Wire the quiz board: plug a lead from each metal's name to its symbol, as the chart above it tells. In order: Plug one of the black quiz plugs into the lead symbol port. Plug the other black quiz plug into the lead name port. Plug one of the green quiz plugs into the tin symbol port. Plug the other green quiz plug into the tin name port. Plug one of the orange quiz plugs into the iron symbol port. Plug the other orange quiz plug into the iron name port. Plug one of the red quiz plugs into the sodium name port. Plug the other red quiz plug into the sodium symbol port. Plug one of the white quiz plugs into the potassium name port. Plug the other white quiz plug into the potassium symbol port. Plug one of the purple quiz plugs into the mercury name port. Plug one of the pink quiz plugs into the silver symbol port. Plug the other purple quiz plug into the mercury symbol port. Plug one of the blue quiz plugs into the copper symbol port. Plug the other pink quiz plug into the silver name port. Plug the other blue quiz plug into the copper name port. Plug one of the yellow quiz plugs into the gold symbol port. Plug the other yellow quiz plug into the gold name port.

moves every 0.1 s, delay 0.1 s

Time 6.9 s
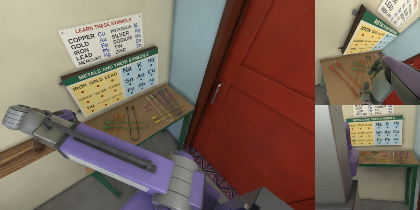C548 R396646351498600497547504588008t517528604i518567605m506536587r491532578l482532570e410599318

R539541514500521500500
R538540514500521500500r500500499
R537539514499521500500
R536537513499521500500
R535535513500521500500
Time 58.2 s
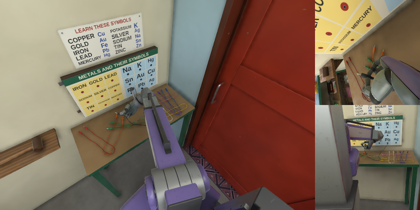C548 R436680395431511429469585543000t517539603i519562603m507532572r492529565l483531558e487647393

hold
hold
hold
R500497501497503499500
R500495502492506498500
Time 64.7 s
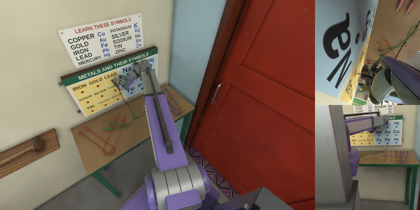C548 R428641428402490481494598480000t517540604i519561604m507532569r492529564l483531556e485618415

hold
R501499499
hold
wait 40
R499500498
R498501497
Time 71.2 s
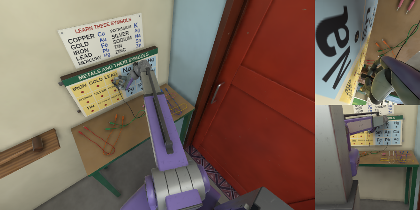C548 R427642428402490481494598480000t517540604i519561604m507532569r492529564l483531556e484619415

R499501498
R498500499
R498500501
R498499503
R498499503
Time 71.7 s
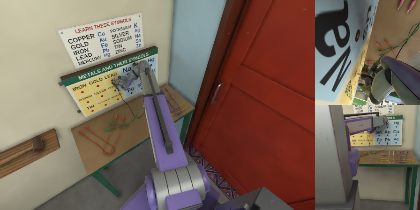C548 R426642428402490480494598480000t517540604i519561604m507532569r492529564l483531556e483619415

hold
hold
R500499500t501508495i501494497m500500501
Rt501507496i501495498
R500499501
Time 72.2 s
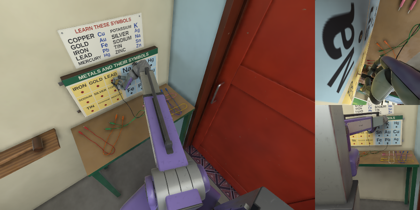C548 R426642428402490481494598480000t517540604i519561603m507532570r492529564l483531556e483619416

R499499501
Rt502508496i501493497
Rt502510494i501492496
Rt503511493i502491495
Rt503512492i502489494
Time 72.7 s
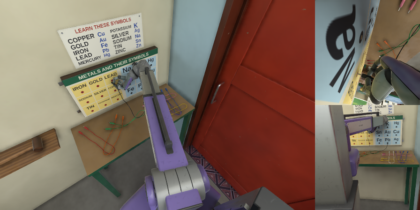C548 R426642429402490481494598480000t516540604i519561603m507532570r492529564l483531556e483619416

Rt503514491i502488493
R500500500
R502500497
R504500494
Rt503512492i502490495
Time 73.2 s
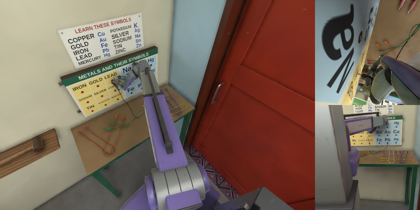C548 R427642428402490481494598480000t517540604i519560603m507532570r492529564l483531556e483619415

R502499497t502508495i501494498r499500498
Rt502506496i501496499
Ri501496498
Rr500500499
hold
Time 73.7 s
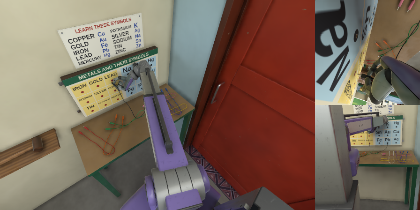C548 R427642427402490481494598480000t517540604i519561604m507532570r492529564l483531556e484619414

R501498500
R503498502
R503498503
R501499503
R499499503
R498499503
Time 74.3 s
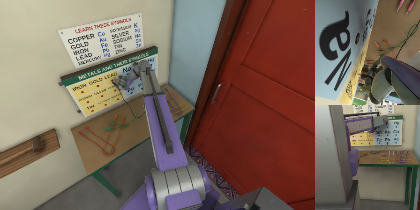C548 R427642428402490481494598480000t517540604i519561604m507532570r492529564l483531556e484619416

R498499503
hold
Rt502508495i501493497
Rt502509494i501492496
Rt502511493i502491495
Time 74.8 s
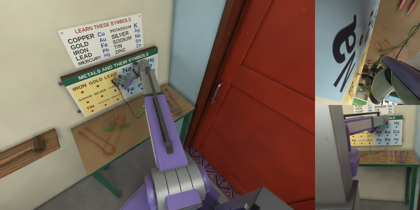C548 R427642429402490481494598480000t517540604i519561603m507532570r492529564l483531556e483619417

Rt502512492i502490494
R500499499t502514491i502488494
R502499497
R503499495t503514491
R503499495t502510494i501493497m500500499
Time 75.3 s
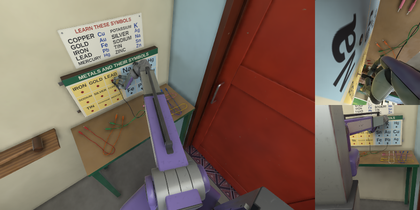C548 R427642429402490481494598480000t516540604i519559603m507532570r492529564l483531556e484619416

Rt502507495i501496498
hold
hold
hold
hold
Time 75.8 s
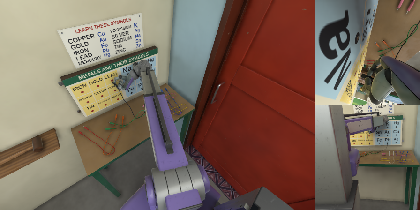C548 R428642428402490481494598480000t517540604i519560603m507532569r492529564l483531556e484619415

hold
hold
hold
hold
hold
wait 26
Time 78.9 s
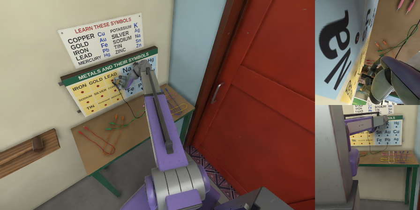C548 R428642428402490481494598480000t517540604i519560603m507532569r492529564l483531556e484619415

hold
hold
hold
hold
hold
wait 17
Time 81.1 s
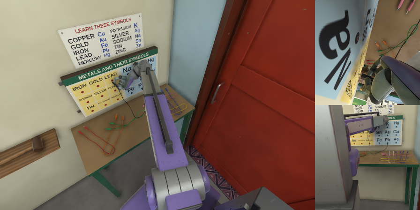C548 R428642428402490481494598480000t517540604i519560603m507532569r492529564l483531556e484619415

hold
hold
hold
hold
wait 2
R502500500502502502500
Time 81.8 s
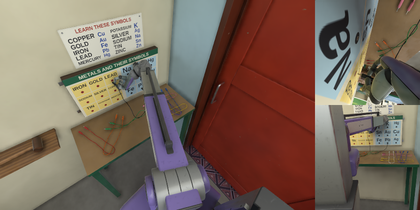C548 R428642428402490481494598480000t517540604i519560603m507532569r492529564l483531556e484619415

R503500500504505503500
R503500499506507504500
R502499499506507504500
R500499500505504503500
R498499502
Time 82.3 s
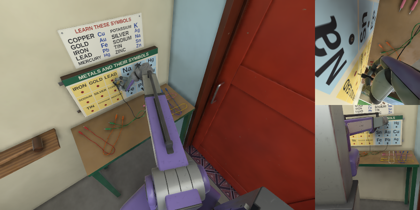C548 R428642428402485488487598489000t517540604i519560603m507532569r492529564l483531556e487621409

R497499504
R497499504
hold
hold
hold
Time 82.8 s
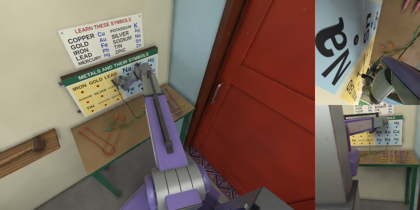C548 R427642430402485488487599489000t517540604i519560603m507532569r492529564l483531556e486621411

R500499501499500500500i501494497m500500501
R499499501t502509495i501492496
R499499501499500500500t502509494
Rt502512493i502490495
R499500502t503514491i503488493
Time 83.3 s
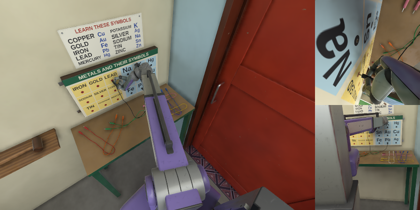C548 R427641430402485488487598488000t517540604i519560603m507532570r492529564l483531556e485621411

R498500503t503516489i503486491
R497499505t504517487i501484489
R496498505t505518485
R496499504t505518486
R496499504t505519485i503483488
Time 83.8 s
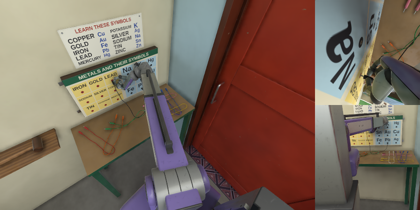C548 R426641432402485488487598488000t517546600i520555601m507532570r492529564l483531556e484621413

R497499504t504515489i503487491
R498499503
R498499503t501495504i500500503m499504517r499503514l499502515
Rt501497503i500498501
R500499500t502499500i501496499m500504513r499502510l500501511
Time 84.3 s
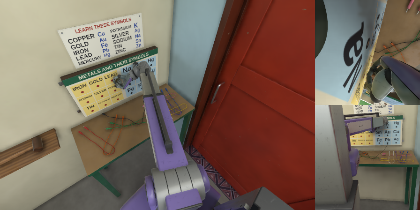C548 R424641434402485488487598488000t517544603i520555603m506534582r492530574l482531566e483621415

Rt502511492i502488492m500501500r500500499l501500500
Rt502511492i502489492m501498496r500499496l502499496
Rt501506496i501494496m500498496r500499496
R501499499t501502498i500498498m500499497r500499497l501500497
Rt501498500i500502500m500500499r500500499l501500500
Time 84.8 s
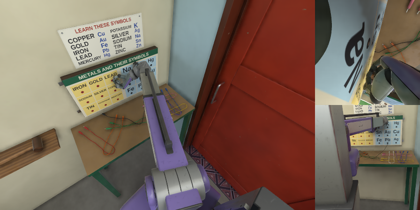C548 R424641434402485488487598488000t517544602i521553602m506534581r492530574l483531565e483621415

Rt500491502i498508502m500502503r500500502l500501502
R501499499t500489502i498512503m500502506r500501503l499501504
Rt500488502i498511503r500501503l499501504
Rr500501503
Rl500501502
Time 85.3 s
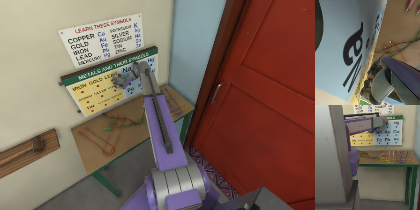C548 R425641434402485488487598488005t517531604i518566605m506536586r492531577l482532568e483620414

Rt500499500l500501502
R502500500t500498500i499502500
R508501501
R514502502
R518501493
R518500484
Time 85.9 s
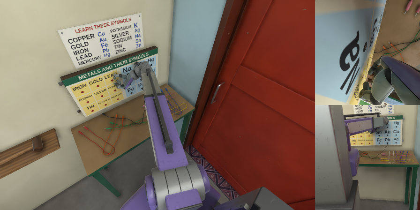C548 R428642434402485488487598488009t517528604i517568605m506536587r492531579l482533570e487621414

R512499484
hold
hold
hold
hold
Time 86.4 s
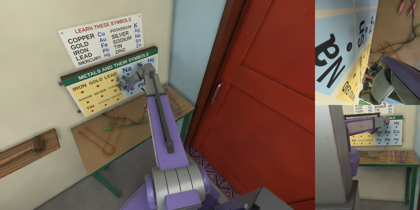C548 R432642430402485488487598488009t517528604i517568605m506536587r492531579l482533570e489621410

R505499493t500501500
R510500485500501500500t500503499i500499499r500500499
R516502475500503499500t500501500i500499500
R518505469501504496500t500502499i500499499
R516509467504504491500t501504498i501496498m500499497r500499496l501499498
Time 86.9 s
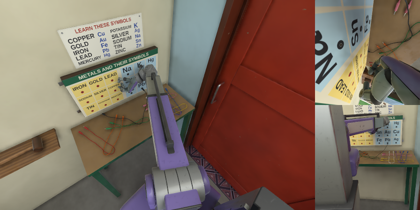C548 R436643423401486491487599489007t517530604i518567605m506536587r492532578l482533570e494621401

R511512470507504486500t501507497i501493497m500498496l501499496
R505514475509504482500m500498496r500499496l502499496
R500515481510504481500t500496502i499503502m500501502r499500502l500501502
R496517485510502481500l500501502
R494518487511501482500m500501503
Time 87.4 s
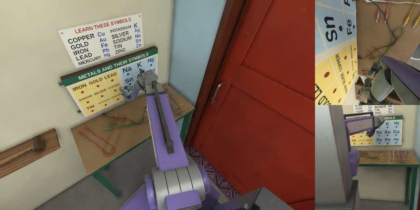C548 R439651412401512497512599502001t518533603i518563603m507535584r491531576l482532568e490617383

R492520489511500482500m500501502l500500502
R489521491511500482500i500501500
R487523493512498482500
R486523494512497483500
R484524494512496483500l500500501
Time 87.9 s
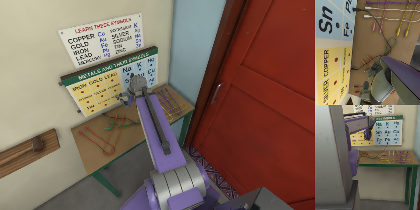C548 R435662407408540501540590520008t518529604i518567605m507536587r491531578l482532570e477618373

R483525495512496483500
R483525496513495484500
R483525497513494484500
R482526498513493485500
R482525499513492485500
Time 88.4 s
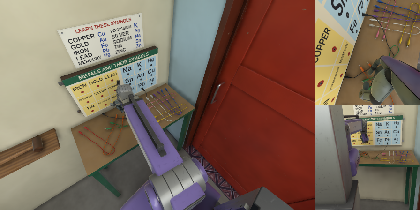C548 R427675406423563504559569541008t518529604i518567605m507536587r491531579l482532570e461625366

R482525499513492486500
R483524499514492487500
R483524500514491487500
R484523501514490488500
R483523502514490488500
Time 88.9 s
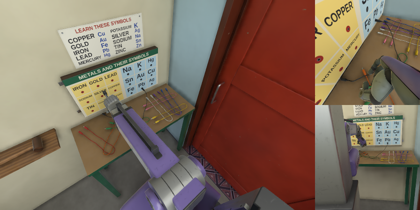C548 R419688406438578510564543563008t518529604i518567605m507536587r491531579l482532570e448636361

R484523501514489488500
R485521502513489489500
R485520503513489490500
R484522506513488490500
R482524508513488490500
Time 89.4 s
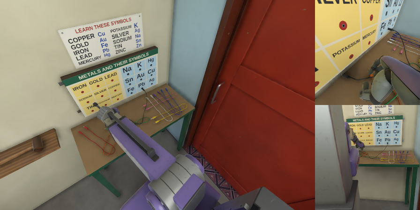C548 R411699408451585518556515581008t518529604i518567605m507536587r491531579l482532570e439649356

R482522512509491493500
R484519514505495496500
R487517515
R489516515
R492514512
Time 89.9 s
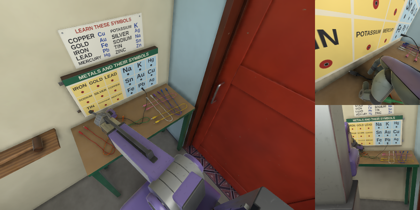C548 R404709414457587522547501588008t518529604i518567605m507536587r491531579l482532570e431659361

R495512508
R498509503
R500508501
Ri500500501l501501501
Rt500503500i500498501
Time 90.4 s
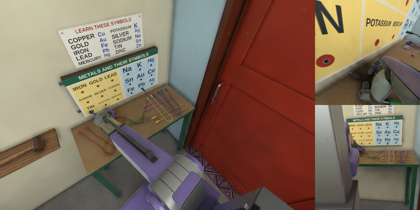C548 R401713417456587522547501588008t518529604i518567604m507536587r491531578l482532570e430662363

Rt499505500i500497501
hold
R500505500i500497501
Ri500497501
Ri500497501
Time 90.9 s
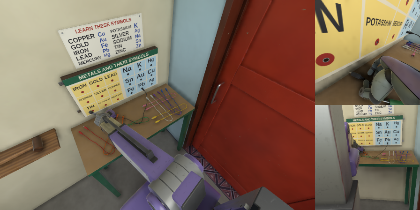C548 R401714417457587522547501588002t519533603i519563603m507536587r491531579l482532570e429662364

Rt499502501i500497501
Rt498503501i500497501
Rt498504500i500496500
Ri500496500
Rt498504501i500496500
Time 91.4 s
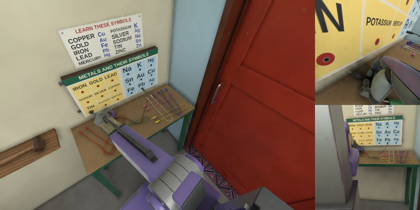C548 R401714417457587522547502588000t519535603i519558603m507536587r491531579l482533570e429662364

Ri500496500
Rt498503501i500496499
Rt498503501i501495499
Rt498504501i501495498
hold
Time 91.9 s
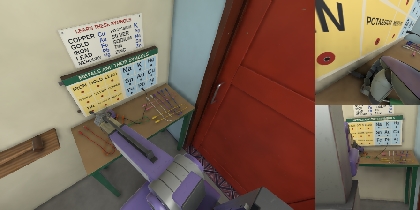C548 R401714417457587522547502588000t519538603i520553603m507536587r491531579l482533571e429662364

Rt498504501
Rt498500500i500498498
Rt499503498i501495496m500499498r501500497l500499499
Rt499507496i502492493m500498496r501499496l501499496
Rt499510495i502490492m500498496
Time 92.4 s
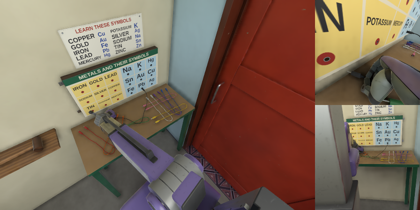C548 R401714417457587522547502588000t520539603i520552603m507536586r491531578l482532570e429662364

Rm500498496r500499496l502499496
Rm500498496r500499496l502499496
Rm500498496r500499496
Rm500499496r500499496l501499496
Rm500499496r500499496l501499496
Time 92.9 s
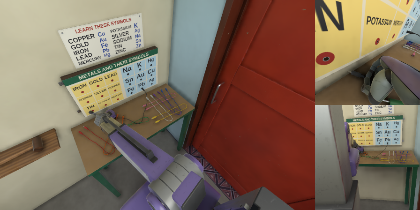C548 R401714417457587522547502588000t520539603i520551602m507533580r492530573l484531564e429663363

Rm500499496r500499496
Rm500499496r500499496l500500497
R500502500m500499496r500499496
R501500499m500500496r500499496l500500498
R505499496r500500496l500500498
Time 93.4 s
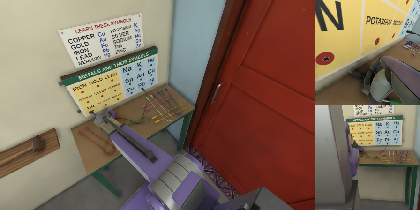C548 R401714417456587522547502588000t520539603i520551602m507531574r492528568l483530559e430662363

R511499491m500501498l500501498
R515499488m500501498
R516499487r500500497
R515500487t499506497i501493495m500500498
R514500488t499504498i501494496m500500499
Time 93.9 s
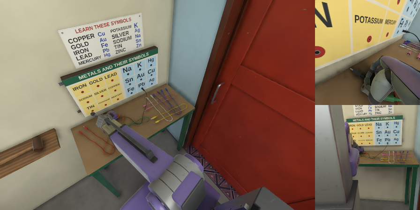C548 R407714412456587522547502588000t520539603i520552602m507533570r492528565l483531557e435662358

R510500492t498502499i500498498m500500503r499501501l500500502
Rt498496501i499506501m500500508r499502506l500500508
Rt498493502i498513502m500501509r499501508l500501512
Rt498493500i498513502m499504514r499502511l500500508
Rt498491502i499510502l500501505
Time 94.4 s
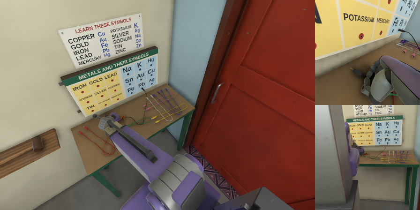C548 R410714409456587522548502588000t518536603i519559604m507533578r492530572l483531564e438662356

Rt498492502i499508502r500501503l499501505
Rt499493502r500501502l499502506
R500500500t499494501i499506502l499502508
R500493500t499494501i498507502l500502506
R500483499t499495500
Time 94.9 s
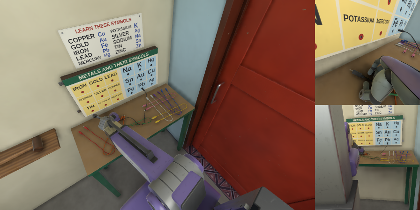C548 R410713409456587522548502588010t517527604i518567604m506536587r491532579l481533572e438661356

R496473493t501500500i499502501l501500500
R493469486t501503499i500497499l501500498
R493477487l501499498
Rl501500498
Rt500502500i500498500
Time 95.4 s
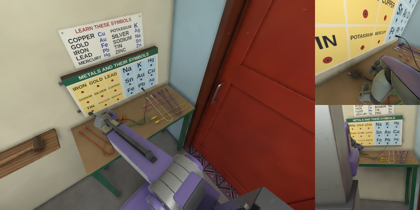C548 R407702405457587522548502588011t518527604i517569605m506536587r491532578l481532572e436652352

hold
Rl501500500
hold
hold
hold
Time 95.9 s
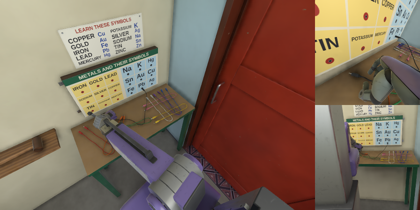C548 R407702405456587522548502588009t517528604i517568606m506536587r491531578l481532571e436652352

R501500501
hold
hold
hold
hold
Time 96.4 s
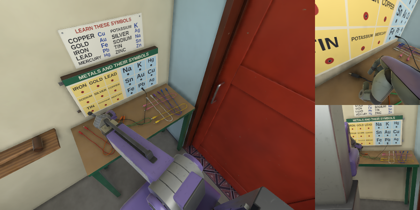C548 R407703405456587522548502588009t517528604i517568606m506536587r491531578l481532571e436652352

hold
hold
R496504505498502499500t500499500
R492510509496503498500t500502499i501496498m500500499r500499498l501500499
R488514513494504498500t500501500i500499500m501500500r500500499l501500500
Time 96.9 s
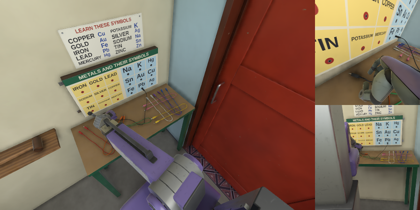C548 R406704406457588521549503587009t517528604i517568606m506536587r491531578l481532571e434653354

R489514513494504499500i500498499
R489514514496503499500i500501501m500500501
R490514515
R492514512
R496513507
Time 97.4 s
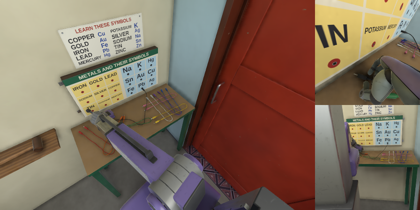C548 R401711413460590517553507585007t517529604i518566605m506536587r491531578l482532570e426658363

R499511503
R500508501
R500507500t500503500i499498501
Rt500505500i499498502
hold
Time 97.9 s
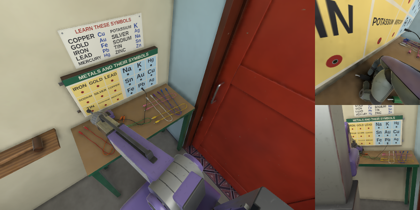C548 R404716415460590518553507585005t518530604i519563602m506536587r491531578l482532570e429662364

Ri500498502
Rt499503501i500498502
Ri500498502
Rt499503500i500497501
Rt499501501i500501502
